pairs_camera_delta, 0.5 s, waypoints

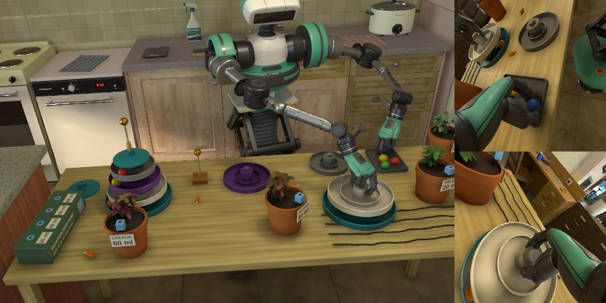R 464 126 1376, 6 86 51, 60 38 -70, 39, tips 15 17 124, 24 70 125, 6 72 124, -10 43 56, -22 41 50. L 666 -16 1696, 19 75 63, 66 -57 49, 26, tips 15 -26 124, 24 -67 125, 6 -68 125, -10 -40 62, -21 -40 55. Base. Camera 918, -5 -86 -51

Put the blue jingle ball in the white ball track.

R: position x=+0 y=+19 z=+12 rotation rx=+0.5 ry=-0.3 rz=+0.4 grip=-14 thumb thumb_x=+4 thumb_y=+43 thumb_z=-15 index index_x=-3 index_y=-20 index_z=-5 middle middle_x=+0 middle_y=-20 middle_z=-7 ring ring_x=+0 ring_y=+0 ring_z=+0 little little_x=+0 little_y=+0 little_z=+1 | L: position x=+3 y=+5 z=-4 rotation rx=+0.2 ry=-0.1 rz=+0.1 grip=-15 thumb thumb_x=+1 thumb_y=-18 thumb_z=-5 index index_x=-1 index_y=+8 index_z=-2 middle middle_x=+0 middle_y=+9 middle_z=-3 ring ring_x=+0 ring_y=-1 ring_z=-5 little little_x=+0 little_y=-1 little_z=-3 | base forward=+0 left=+0 turn_left=+0.0
